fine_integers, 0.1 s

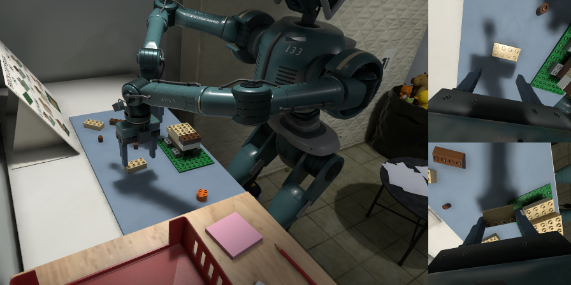R 433 -205 103, 0 -1 -100, -98 22 0, 62. L 528 -48 80, 0 0 -100, -100 -9 0, 75. Base. Camera 795 682 659, -49 -68 -55, -85 52 11
43258,-20457,10318,19626,-24467,122,6246,52830,-4823,7968,23239,-21128,1,7545,0,0,0

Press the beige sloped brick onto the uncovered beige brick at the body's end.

38464,-18544,12149,20793,-23404,-2,5302,52825,-4932,7936,23239,-21152,42,7545,3,-1,-1
